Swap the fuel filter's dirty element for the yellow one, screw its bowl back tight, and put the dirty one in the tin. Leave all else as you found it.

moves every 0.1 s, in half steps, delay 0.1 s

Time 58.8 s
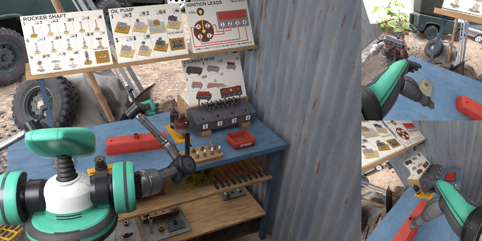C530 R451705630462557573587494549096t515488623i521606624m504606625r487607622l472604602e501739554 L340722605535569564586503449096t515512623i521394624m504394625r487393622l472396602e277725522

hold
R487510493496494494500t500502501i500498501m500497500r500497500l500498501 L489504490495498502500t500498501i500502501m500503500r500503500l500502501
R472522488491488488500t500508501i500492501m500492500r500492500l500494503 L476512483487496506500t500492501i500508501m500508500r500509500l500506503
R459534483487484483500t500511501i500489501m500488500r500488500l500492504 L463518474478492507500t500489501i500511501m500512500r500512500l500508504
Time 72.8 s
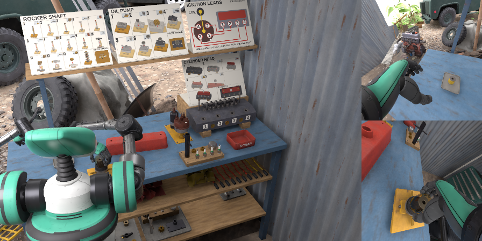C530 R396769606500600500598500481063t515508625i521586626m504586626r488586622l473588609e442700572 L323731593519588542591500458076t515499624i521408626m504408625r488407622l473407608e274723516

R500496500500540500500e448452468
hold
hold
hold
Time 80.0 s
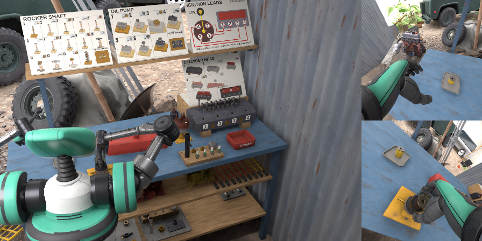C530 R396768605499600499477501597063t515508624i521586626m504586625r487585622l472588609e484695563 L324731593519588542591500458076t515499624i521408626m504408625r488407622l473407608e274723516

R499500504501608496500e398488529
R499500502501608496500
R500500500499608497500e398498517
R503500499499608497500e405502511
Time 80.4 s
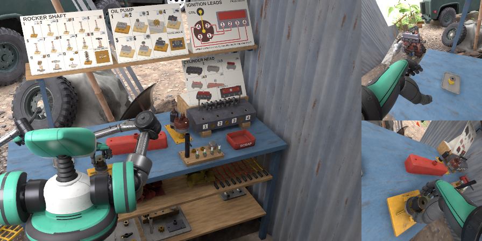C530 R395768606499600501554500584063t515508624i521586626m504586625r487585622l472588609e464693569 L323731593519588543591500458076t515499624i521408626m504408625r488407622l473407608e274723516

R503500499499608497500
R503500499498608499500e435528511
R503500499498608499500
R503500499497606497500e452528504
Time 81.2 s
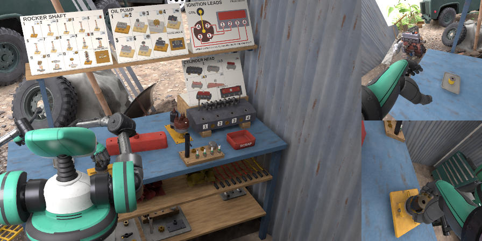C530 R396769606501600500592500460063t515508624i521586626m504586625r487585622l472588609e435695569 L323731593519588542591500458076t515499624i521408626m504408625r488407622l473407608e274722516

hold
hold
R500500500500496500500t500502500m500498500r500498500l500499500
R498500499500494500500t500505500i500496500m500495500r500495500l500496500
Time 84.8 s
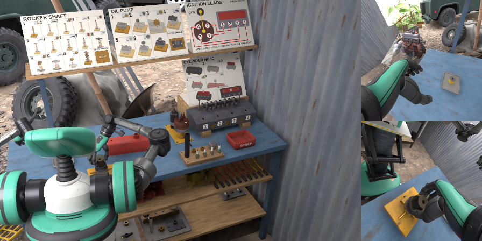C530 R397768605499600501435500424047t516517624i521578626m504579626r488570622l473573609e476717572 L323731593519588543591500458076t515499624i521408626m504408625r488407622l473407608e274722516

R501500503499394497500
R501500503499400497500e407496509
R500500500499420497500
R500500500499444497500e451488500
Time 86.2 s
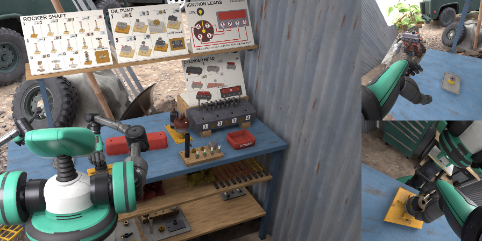C530 R397768606500600500521500402050t515514624i522578626m504580626r487571622l473573609e450716576 L323731593520588543591500458076t515499624i521408626m504408625r488407622l473407608e274722516

R503498499500588500500t501494500i500506500m500506500r500508500l500508500
R503498499500602500500t501492500i500507500m500507500r500513500l501509500e594496487
R501498498500608500500t500495500i500504500m500504500l501508500
R499496497502608501500t500499500m500500499e604486469
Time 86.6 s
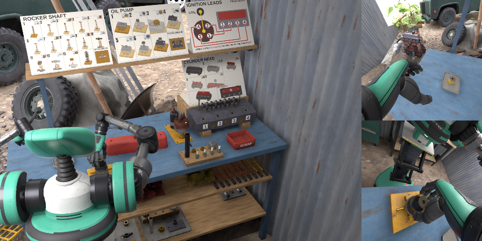C530 R397768605501600500459501409062t515508624i522585626m504586626r487579622l473582610e464716575 L323731593520588542591500458076t515499624i521408626m504408625r488407622l473407608e274722516

R499498497501608503500l499504500
R499498497501608503500t500502500e590476458
R499498497501604503500
R496496499501600503500e555456460
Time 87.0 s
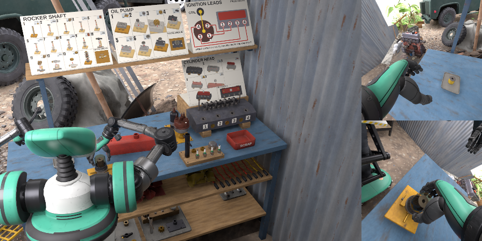C530 R397768605501600500406501467064t515507624i522586626m504586625r487586622l472588610e484712568 L323731593520588542591500458076t515499624i521408626m504408625r488407622l473407608e274722516

R496496499501590503500l500501499e529440466
R496496499501578503500
R498496499502572501500l500500499e495436479
R498498499500570500500l500499500
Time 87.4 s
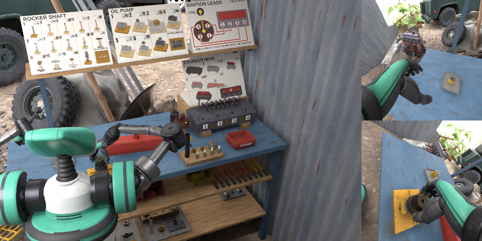C530 R396768605500600500406500533063t515508624i522586626m504586625r487586622l472588609e492701560 L323731593520588543591500458076t515499624i521408626m504408625r488407622l473407608e274722516

R498498499500570500500e484470496
R497498501500572500500e484498509
R497498501501584498500
R497498501501596498500
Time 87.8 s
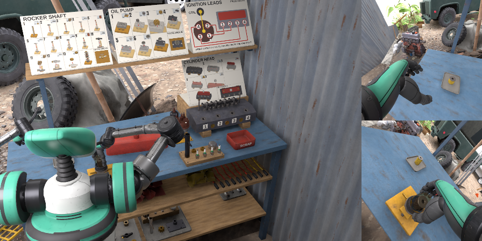C530 R396768605500600499436500577063t515508624i522586626m504586625r487586622l472588609e488694559 L323731593520588543591500458076t515499624i521408626m504408625r488407622l473407608e274722516

R497498503503602499500e421472525
R497500503501606498500
R499498504501608498500e399484526
R499500502501608498500
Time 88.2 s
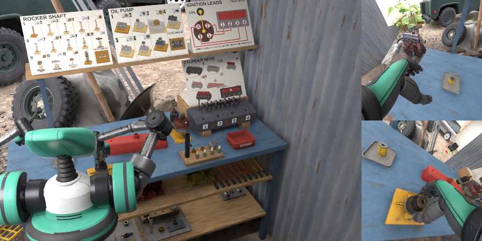C530 R396768606499600499505501600063t515508624i522586626m504586625r487586622l472588609e474690565 L323731593519588542591500458076t515499624i521408626m504408625r488407622l473407608e274722516

R501500503499608497500e400506519
R502500501499608497500
R502500501499608497500
R501500498497608497500e430530511
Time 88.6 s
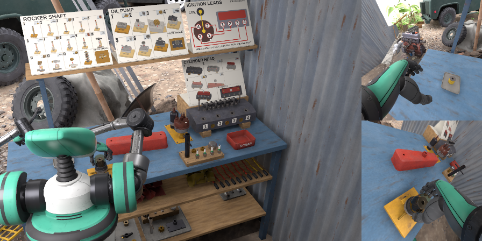C530 R396768606499600501576500565063t515508624i522586626m504586625r487586622l472588609e454690569 L323731593519588543591500458076t515499624i521408626m504408625r488407622l473407608e274722516

R501500498497592497500
R501500498499568497500
R503500499500540500500
hold
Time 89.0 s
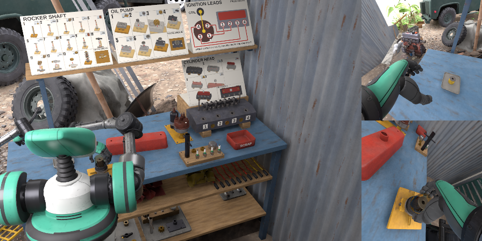C530 R396768606500600500600500503063t515508624i522586626m504586625r487586622l472588609e443697571 L323731593520588542591500458076t515499624i521408626m504408625r488407622l473407608e274722516

hold
hold
R501500498500498500500t500501500i499501500m500499501r500499500l500498500
R500500500500496500500t500505500i499497500m500495501r500495500l500494500
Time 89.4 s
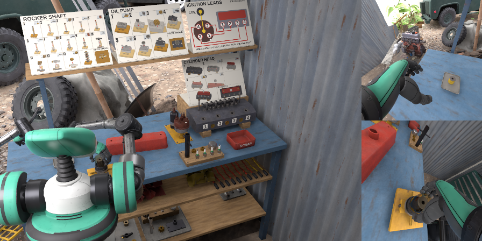C530 R396768606500600500600500496063t515508624i522586626m504586625r487586622l472587609e442697572 L323731593520588543591500458076t515499624i521408626m504408625r488407622l473407608e274722516

R500498500500496500500m500495500
R500498500500496500500t500505500m500495500r500495500l500495500
R500498500500496500500t500504500i500497500m500494500r500495500l500494500
R500500500500494500500t500499500i500497500m500495500r500495500l500494500
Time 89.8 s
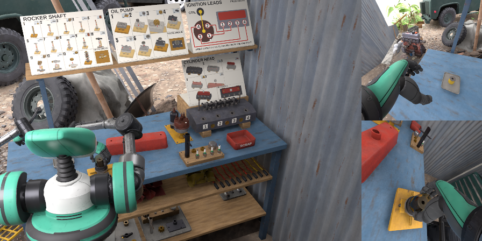C530 R396768606500600500600500499055t516512625i521583626m504580625r487580622l472581609e443697572 L323731593520588543591500458076t515499624i521408626m504408625r488407622l473407608e274722516

R500500500500484500500i500496500m500498500r500495500l500494500
R499498497500470500500i500495500m500500499r500495500l500495500
R498498499500448500500i500495500r500494500l500494500
R498498499499428502500i500498500r500494500l500495500e533470491
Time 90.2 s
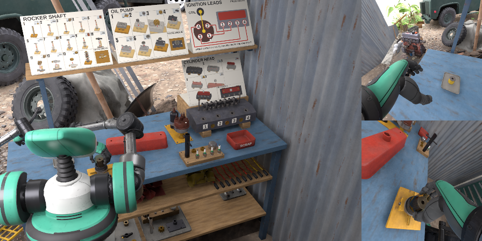C530 R396768606500600500599500512053t516511625i521579626m504579626r487575622l472574609e444696571 L323731593520588543591500458076t515499624i521408626m504408625r488407622l473407608e274722516

R496498499499412502500t500515498i500493498m500495499r500500499l500503500
R497498497500402500500t501529494i500486497m500491498r500502500
R499498496500398500500t502539489i500480495m501488497e573480486
R499496497499398502500t502536490i500479496
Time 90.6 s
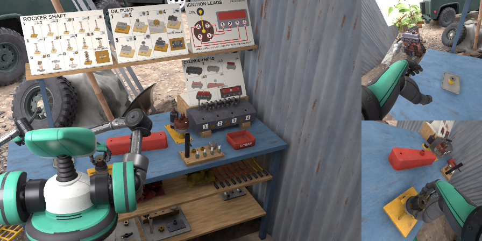C530 R396768606500600500573500568049t516515624i521578625m503579625r487572621l472574609e454691569 L323731593520588543591500458076t515499624i521408626m504408625r488407622l473407608e274722516

R501496498501398503500t502537489i499477495m501485497r500498500l500498500
R501496498501398503500e598504476
R501496496500396500500
R503498497500398500500
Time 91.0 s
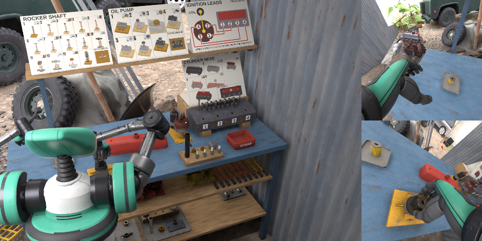C530 R395768605500600500494500600047t516516624i521577625m503578625r487571622l472573609e473690565 L324731593520588543591500458076t515499624i521408626m504408625r488407622l473407608e274722516

R503498499499406502500e572530477
R504498499499414502500
R504498499499420502500
R504498499497424501500
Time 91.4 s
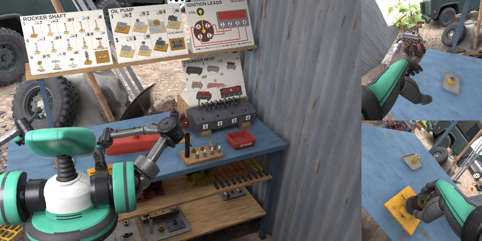C530 R396768605501600501431500572047t516516624i521578625m503578625r487571622l472573609e488695560 L323731593520588543591500458076t515499624i521408626m504408625r488407622l473407608e274722516

R502498501497426501500e520562509
R504498501497422501500e510588519
R506498502497416501500e496584522
R506498502497410501500
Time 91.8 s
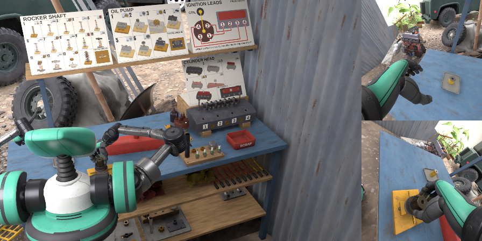C530 R396767605501600501402500522047t517516624i521578625m503578625r487571622l472573609e493708561 L323731593519588543591500458076t515499624i521408626m504408625r488407622l473407608e274722516

R504498501498404499500
R504498501496408499500
R504498501496426501500t500536489m502484496e442514530
R504496501496450501500
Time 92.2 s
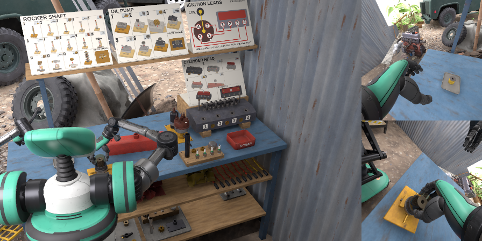C530 R396767605500600501410500456047t517517624i521578626m503578626r487571622l472573609e485718568 L323731593519588543591500458076t515499624i521408626m504408625r488407622l473407608e274722516

R502492501498476499500
R502488501
R503488499
R501492498
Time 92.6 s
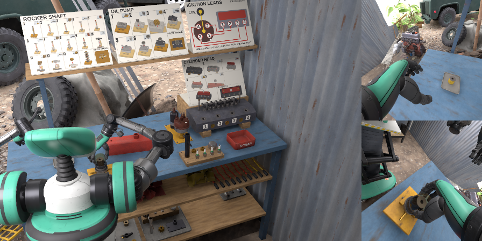C530 R397766605499600501419500442047t516516624i521578626m504579626r487571622l472573609e479719571 L324731593520588543591500458076t515499624i521408626m504408625r488407622l473407608e274722516

hold
hold
hold
hold
R503476499t501533491i499479496m501486496 L523506502500506500500
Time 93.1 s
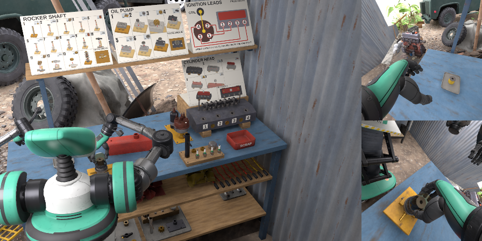C530 R397765605500600500419500442047t516516624i521578626m504579626r487571622l472573609e479719571 L323731593520588542591500458076t515499624i521408626m504408625r488407622l473407608e274722516

R503452497t500526494i499483497m501488497 L547516506500512500500
R503434499t499522496i499486498m501489498 L571526510501518498500
R506430506t499519497i499487498m501490498e497468497 L587530512501524498500
R525446532506500506500t500517497i499489498 L595532513503526499500
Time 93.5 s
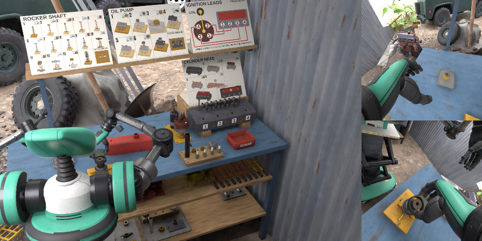C530 R397756605500600500419500442048t515516624i522578626m504579626r487571622l472573609e479716570 L333734594523588541587500451076t515499624i521408626m504408625r488407622l473407608e276724521

R545472559512500515500t501516498i499490499 L599536514503526499500
R560496577515500518500t502515498i499491499m500491498 L601536515501526498500
R564508582516500521500t502515498 L601534515501528498500e538514548
R563516584516500521500t501515498i499492499m500492498 L601534515503528499500e541512546
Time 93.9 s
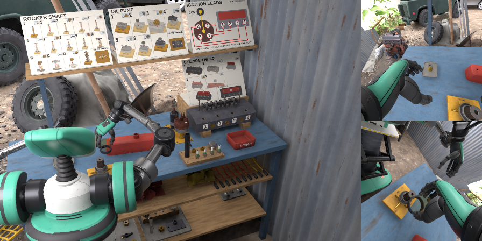C530 R403749614492600506419497442048t514514624i522577626m504578626r487571622l472573609e482714569 L351741596531588537577500436076t515499624i521408626m504408625r488407622l473407608e284728532

R560522581517500519500t501514498m501493498 L599534514503526499500e545516546
R558522576517500519500i499493499 L597538514501526498500e547518542
R555522571515500516500 L591540513501524498500
R544520556512500513500 L579544516503518499500
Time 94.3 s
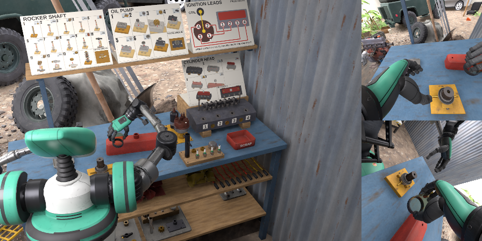C530 R418753634475595519420491441049t516514624i521577626m504577625r487571622l472573609e483719569 L376750600539587529561500421076t515499624i521408626m504408625r488407622l473407608e294731542

R528514540509500510500t500513499 L566550517503514499500
R514506520 L549554518501508498500
L536552517501504498500
L527546514e518516509
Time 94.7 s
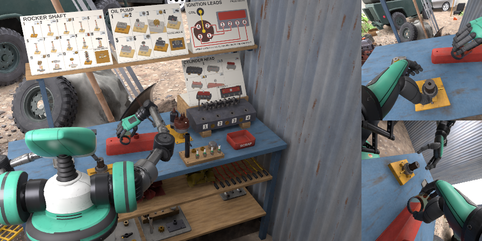C530 R425756644468591525421489440049t516513624i521577626m504577625r487571622l472573609e480722570 L391759602542587525552500414076t515499624i521408626m504408625r488407622l473407608e303737548

L519538511
L510522508
hold
hold
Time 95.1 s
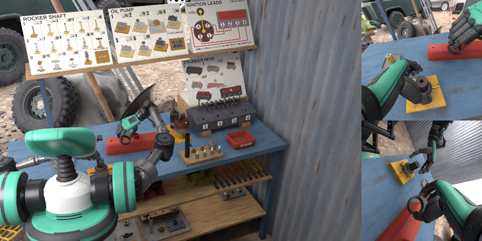C530 R425756644469591526420489440049t516513625i521577626m504577625r487571622l472573609e480722570 L396769605543587525551500414076t515499624i521408626m504408625r488407622l473407608e307740549

hold
hold
hold
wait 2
L496502499t500493500i500505500m500506500r500506500l500506501
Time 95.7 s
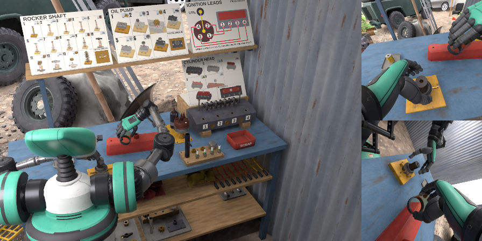C530 R425756644469591526420489440049t516513625i521577626m504577625r487571622l472573609e480722570 L396769606543587525551500414076t515499624i521408626m504408625r488407622l473407608e307740549

L492504499500498500500t500488500i500510500m500511500r500511500l500511501
L494506500t500487500i500511500m500512500r500512500l500513501
L496504499500500500500t500488500i500511500m500512500r500512500
L498502499t500490500i500512500m500512500r500512500l499508499
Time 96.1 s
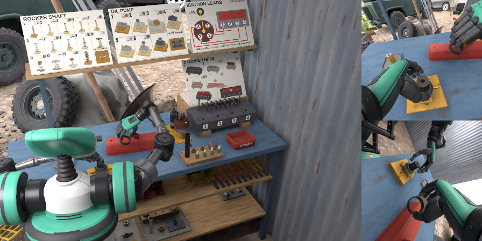C530 R425756644469591526420489440049t516513625i521577626m504577625r487571622l472573609e480722570 L395770606543587526552500414054t515487624i521418626m504419625r488418622l473420610e306740549

L498500499500498500500t500491500i500512500m500512500r500512500l500509500
L498500499500500500500t500491500i500506500m500505500r500505500l500504500
Lt500498500i500505500m500505500r500505500l500504500
Rt501514498i499494499 Li500501500m500500499r500505500l500505500
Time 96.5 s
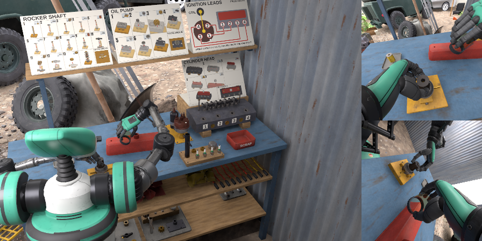C530 R425756644469591526420489440049t516513625i521577626m504577625r487571622l472573609e480722570 L395770605543587526552500414034t515478624i521430626m504430625r488430622l473428609e306741548

L500498500500498500500t500496499i500503499m500501499
Lt501490498i500505498m500501499
L500496500500502500500t501491498m500502500
L500478500t501490498i500506499m500504500r500503500l500502500
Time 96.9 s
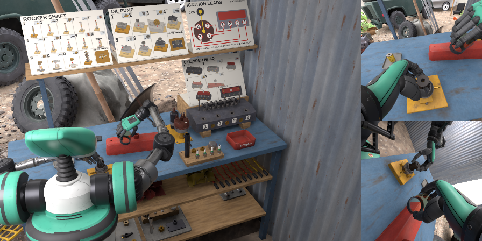C530 R425756644469591526420489440049t516513624i521577626m504577625r487571622l472573609e480722570 L395770605543587526552500415031t515477624i521432625m504431625r488435622l472433609e306741549

L498454499
L498442499t500490498i500507499m500504499l500502500e502470507
L494440500e500468506
L467452499500492500500e483478494
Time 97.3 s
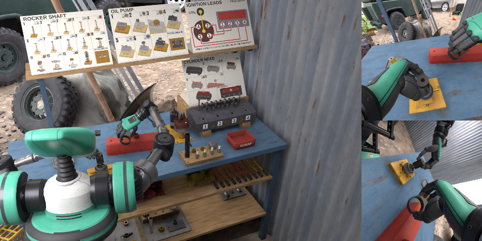C530 R425756644469591526420489440049t516513624i521577626m504577625r487571622l472573609e480722570 L395761605543587526551500414030t515477624i521432625m504432625r488437622l472435609e306737549

L433472497500484500500e463488478
L408492497500478500500e445496463
L395508496500476500500e440502453
L391512497500474500500e438504448
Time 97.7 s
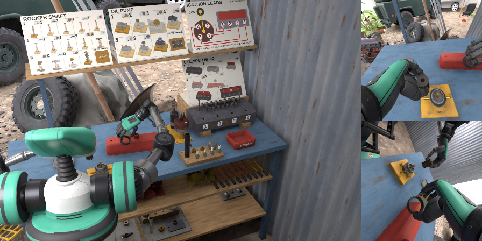C530 R425756644469591526420489440049t516513624i521577626m504577625r487571622l472573609e480722570 L382756605540587530560500420030t515477624i522433625m504432625r488438622l472435609e299734545

L391512497500474500500e444502444
L393514498500474500500e447500441
L393512498500474500500e451496440
L391514495499474502500e456496440
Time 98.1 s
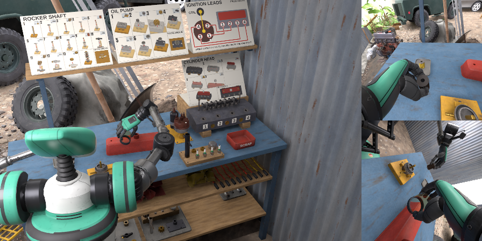C530 R425756644469591526420489440049t516513624i521577626m504577625r487571622l472573609e480722570 L355759605533586538576500435030t515477624i522433625m504432625r488438622l472435609e286734533

L393516496499474502500e461494442
L401528498500476500500
L415546499500480500500
L447564500500486500500
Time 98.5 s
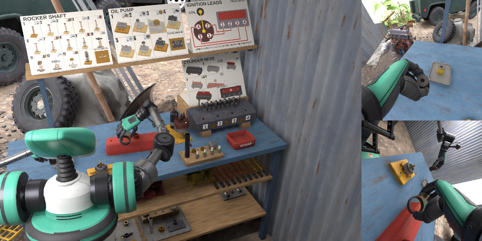C530 R425756644469591526420489440049t516513624i521577626m504577625r487571622l472573609e480722570 L332764605525586544587500450030t515477624i522433625m504432625r488438622l472435609e277734520

L477580498
L494576500
L498562499
L501546498e504508501
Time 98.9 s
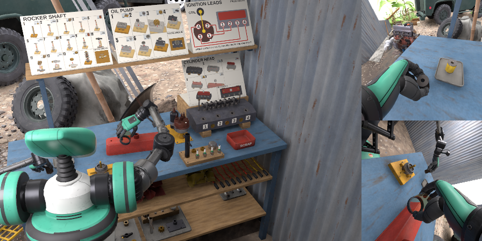C530 R425756644469591526420489440049t516513624i521577626m504577625r487571622l472573609e480722570 L327780605524586544589500454030t515477624i522433625m504432625r488438622l472435609e275738514

L501532498
L500514500
Lt502490498i499506499m500505498
L501502498
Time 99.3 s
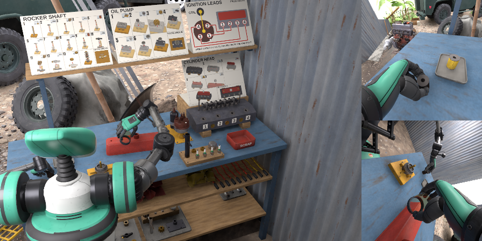C530 R425756644469591526420490440049t516513624i521577626m504577625r487571622l472573609e480722570 L327786605524586545589500454030t515477624i522433625m504432625r488438622l472435609e276739514

hold
Lt500492499i499505499m500503499
L500500500500498500500t500497500i500501500m500501500
L500500500500496500500t499500500i500499500m500499500r500499500l500499500
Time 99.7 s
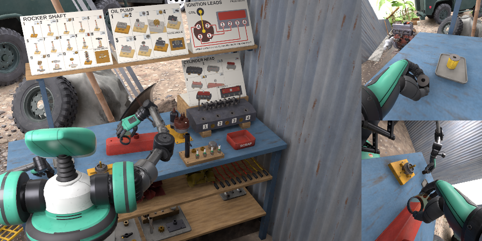C530 R425756644469591526420489440049t516513624i521577626m504577625r487571622l472573609e480722570 L327786605523586545589500454030t516477624i521432625m504432625r488438622l472435609e276740514

L500500500500498500500t500501500i500499500m500498500r500498500l500498500
Rt499513498 L500496500500502500500t500502500i500498500m500498500r500497500l500497500
L498476495t500502500i500497500m500497500r500497500l500497500
L496450492t500505500i500493500m500494501r500493500l500493500
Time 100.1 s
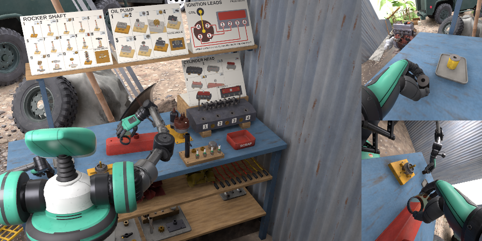C530 R425756644469591526420489440049t516513624i521577626m504577625r487571622l472573609e480722570 L327785605523586545589500454034t516479625i521430626m504430625r488435622l472433609e276740515

L496428494t499510500i500488500m500489501r500485500l500483500
L496420505500502500500t499512500i500486500m500486500r500480500l500483500
L499446544500504500500r500485500l501488500
L503480586503506499500l501496500e524500551
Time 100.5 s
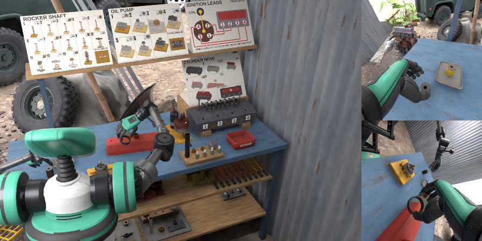C530 R425756644469591526420489440049t516513624i521577626m504577625r487571622l472573609e480722570 L326772605523586545589500454053t515488625i521419626m504420626r488421622l472418610e275736514

L507500605503508497500l500497500e532506560
L508506603505506498500e535508557
L507508581504504499500
L505502557504504499500
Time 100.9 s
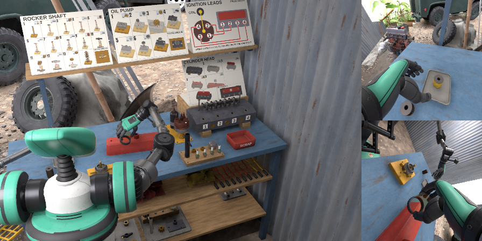C530 R425756644469591526420490440049t516513624i521577626m504577625r487571622l472573609e480722570 L328771627527585545586499449064t515493624i521414626m504414625r488414622l472411609e281737526

L501502528
hold
hold
hold
hold
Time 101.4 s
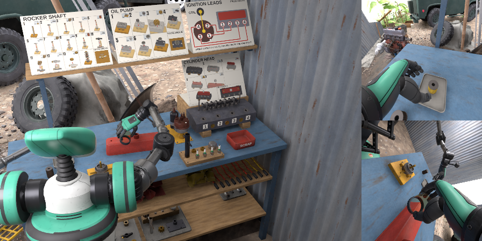C530 R425756644469591526420490440049t516513624i521577626m504577625r487571622l472573609e480722570 L328771633528584546585500448064t515493624i521414626m504414625r488414622l472411609e284737530

L507518509
L512536519
L515544524
L517546525
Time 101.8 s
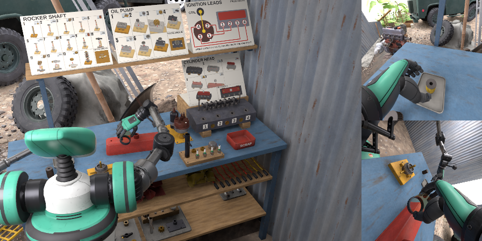C530 R425756644469591526420490440049t516513624i521577626m504577625r487571622l472573609e480722570 L329775635528584546585500448064t515493624i521414626m504414625r488414622l472411609e286739532

L515544522
L513536517e517510517
Rt501514499 L507520509
hold
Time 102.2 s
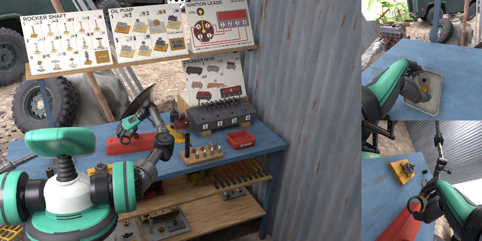C530 R425756644469591526420490440049t516513624i521577626m504577625r487571622l472573609e480722570 L333784640528585545585500448064t515493624i521414626m504414625r488414622l472411609e290743535

hold
hold
hold
L500498500500498500500t500497500i500502500m500503500r500503500
L500496500t500492500i500507500m500508500r500508500l500506500
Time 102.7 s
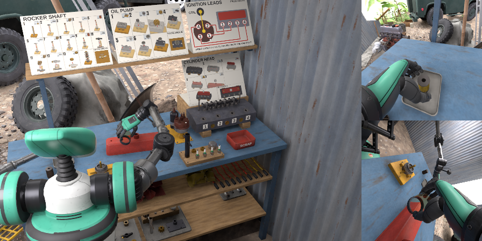C530 R425756644469591526420490440049t516513625i521577626m504577625r487571622l472573609e480722570 L333785640528584546585500448064t515493624i521414626m504414625r488414622l472411609e291743536

Lt500488500i500511500m500512500r500512500l500510500
Lt500489500i500511500m500512500r500512500l500509499
Lt500490500i500512500m500511500r500511500l500509499
Lt500492500i500506500m500505500r500505500l500509500
